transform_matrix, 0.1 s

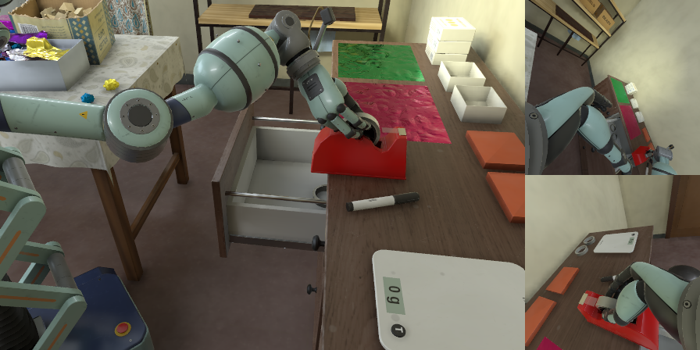R 742 -467 331, 69 -29 -66, -58 -77 -26, 22, tips 16 26 125, 24 61 126, 6 63 124, -10 43 56. L 463 141 551, 34 -92 -19, -86 -38 32, 96, tips 15 12 123, 21 -106 124, 4 -106 125, -13 -107 122. Camera 198 -899 706, 47 65 -60, 81 -59 -1
right matrix: 0.434 -0.583 0.687 0.742 -0.569 -0.768 -0.293 -0.467 0.699 -0.264 -0.665 0.331; gripper: 0.022; thumb: 0.016 0.026 0.125; index: 0.024 0.061 0.126; middle: 0.006 0.063 0.124; ring: -0.010 0.043 0.056
left matrix: 0.371 -0.865 0.339 0.463 -0.053 -0.384 -0.922 0.141 0.927 0.324 -0.188 0.551; gripper: 0.096; thumb: 0.015 0.012 0.123; index: 0.021 -0.106 0.124; middle: 0.004 -0.106 0.125; ring: -0.013 -0.107 0.122

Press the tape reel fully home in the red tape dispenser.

right matrix: 0.434 -0.584 0.686 0.742 -0.572 -0.767 -0.292 -0.466 0.697 -0.266 -0.666 0.332; thumb: 0.016 0.025 0.125; index: 0.024 0.062 0.126; middle: 0.007 0.063 0.124
left matrix: 0.370 -0.865 0.340 0.463 -0.053 -0.385 -0.922 0.141 0.927 0.323 -0.188 0.551
